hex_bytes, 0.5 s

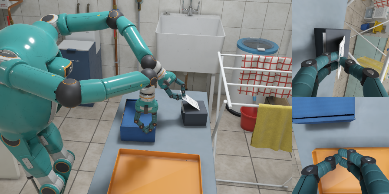R 13 770 1040, -2 100 1, 100 2 -7, 0, tips 0 -6 145, 12 3 146, -12 3 146. L 188 759 1301, 71 71 2, 71 -71 2, 0, tips 0 5 144, 12 -8 146, -12 -8 146. Base. Camera 902, 1 51 86, 100 -2 0

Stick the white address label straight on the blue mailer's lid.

800800800800800800FFF80080080080080080080080080071C6A650670D7C1832FFF800800800800800800800800800800800800
